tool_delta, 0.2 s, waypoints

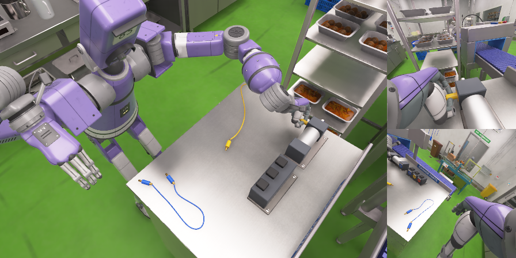R -285 534 294, 0 100 0, 79 0 -62, 96, tips 15 -12 123, 21 106 124, 4 106 125, -13 107 122. L 370 767 566, 36 89 -27, -60 0 -80, 1, tips 14 -35 106, 19 -57 108, 6 -45 62, -10 -43 56. Base. Camera 1847, -3 81 58, 100 3 0

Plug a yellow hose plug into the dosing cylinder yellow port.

R500502501500500500500 L497500499500500501499t505486493i503514492m500500501r500501501 B500500500
